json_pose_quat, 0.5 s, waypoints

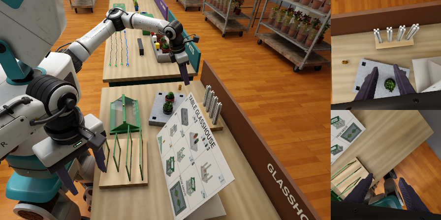R 301 -211 301, 0 0 -100, -57 -82 0, 72. L 542 391 235, 28 10 -96, 31 -95 -1, 42. Base. Camera 507 -461 768, -5 75 -66, 99 9 3
{"right": {"position": [0.301, -0.211, 0.301], "rotation": [0.000, -0.955, 0.297, 0.000], "gripper": 0.072}, "left": {"position": [0.542, 0.391, 0.235], "rotation": [0.027, -0.976, -0.156, -0.146], "gripper": 0.042}, "base": [0.000, 0.000, 0.000]}

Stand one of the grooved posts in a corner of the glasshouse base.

{"right": {"position": [0.301, -0.209, 0.302], "rotation": [-0.001, -0.955, 0.297, 0.000]}, "left": {"position": [0.541, 0.392, 0.236], "rotation": [0.025, -0.976, -0.156, -0.147]}, "base": [0.001, 0.000, -0.037]}
